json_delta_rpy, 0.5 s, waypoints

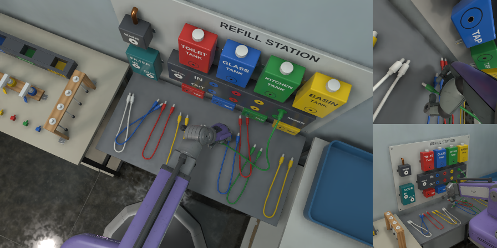R 581 -190 786, -29 -22 -93, 86 -49 -15, 15, tips 17 24 104, 17 72 105, 7 36 87, -8 31 78, -18 32 70. Base. Camera 308 -129 2017, 25 6 -97, 23 -97 -1

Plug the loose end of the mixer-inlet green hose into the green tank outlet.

{"arm": {"position": {"x": -4.1, "y": -19.3, "z": -32.3}, "rotation": {"roll": -0.2, "pitch": 0.3, "yaw": 0.2}, "thumb": {"thumb_x": -0.3, "thumb_y": -0.3, "thumb_z": 0.2}, "index": {"index_x": -0.2, "index_y": -0.3, "index_z": -0.1}, "middle": {"middle_x": 0.0, "middle_y": 0.1, "middle_z": 0.2}, "ring": {"ring_x": -0.1, "ring_y": -0.5, "ring_z": -1.1}, "little": {"little_x": 0.3, "little_y": -0.1, "little_z": -0.2}}}
